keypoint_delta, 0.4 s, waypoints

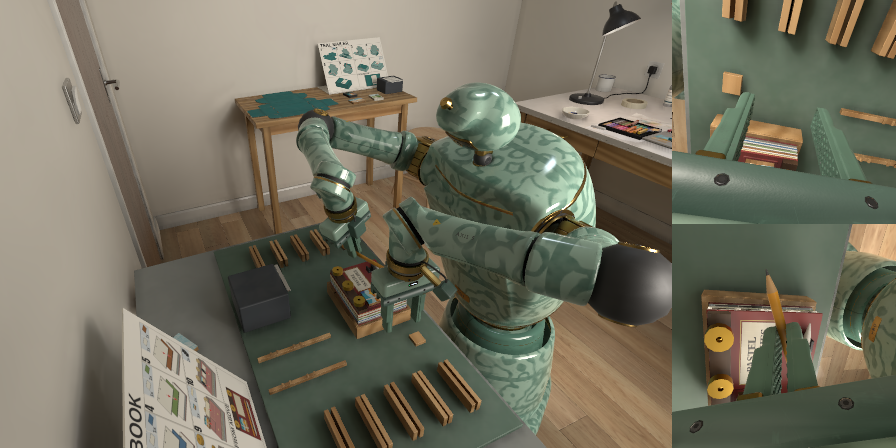R 29 574 776, 21 96 20, 68 -29 68, 7. L 109 569 551, 0 100 1, -92 0 -40, 50. Base. Camera 699, -1 54 84, 100 2 0

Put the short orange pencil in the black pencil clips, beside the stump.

R528523470533492498530492477 L500501500 B500500500
